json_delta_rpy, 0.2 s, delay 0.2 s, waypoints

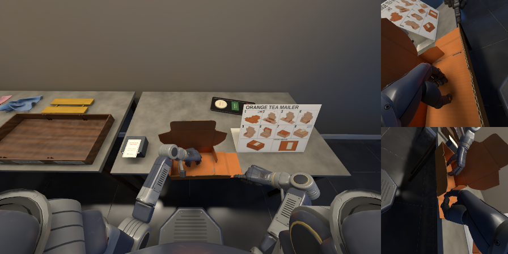R 295 -291 856, 18 -2 -98, 45 89 7, 0, tips 33 78 94, 29 110 121, 5 40 64, -10 38 58, -22 38 55. L 395 -16 818, 0 0 -100, -37 93 0, 31, tips 15 -24 124, 21 -70 125, 4 -70 125, -12 -71 121, -28 -72 109. Base. Head 0 52. Camera 105 0 1526, 62 0 -78, 0 -100 0

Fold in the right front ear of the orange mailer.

{"right": {"position": {"x": -14.9, "y": 11.4, "z": -3.3}, "rotation": {"roll": 1.1, "pitch": 0.9, "yaw": -1.9}, "thumb": {"thumb_x": -0.1, "thumb_y": 0.1, "thumb_z": -0.2}, "index": {"index_x": 0.1, "index_y": -0.5, "index_z": 0.5}, "middle": {"middle_x": 0.0, "middle_y": 0.0, "middle_z": -0.1}, "ring": {"ring_x": 0.0, "ring_y": 0.1, "ring_z": -0.1}, "little": {"little_x": 0.2, "little_y": 0.0, "little_z": -0.1}}, "left": {"position": {"x": -0.2, "y": 1.3, "z": -7.7}, "rotation": {"roll": -0.3, "pitch": 0.0, "yaw": -0.2}, "grip": 0.17, "thumb": {"thumb_x": -0.3, "thumb_y": -6.8, "thumb_z": -0.9}, "index": {"index_x": 0.9, "index_y": 0.2, "index_z": 0.2}, "middle": {"middle_x": -0.2, "middle_y": -0.5, "middle_z": 0.7}, "ring": {"ring_x": 0.0, "ring_y": -0.5, "ring_z": 0.0}, "little": {"little_x": 0.2, "little_y": -0.1, "little_z": 0.0}}, "base": {"forward": -0.1, "left": 0.0, "turn_left": 0.0}}
